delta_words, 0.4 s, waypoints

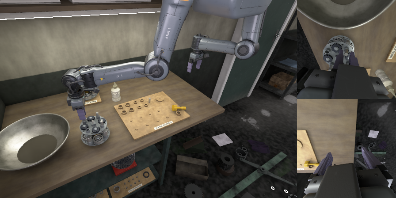R 360 518 1098, 0 100 0, 77 0 64, 94. L -310 559 598, 0 100 0, -26 0 97, 22. Base. Camera 1519, 2 60 80, 100 -4 0

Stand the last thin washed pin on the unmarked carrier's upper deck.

R right 0 L right 121 up 11 away 99 ccw 1 open 8 B500500500
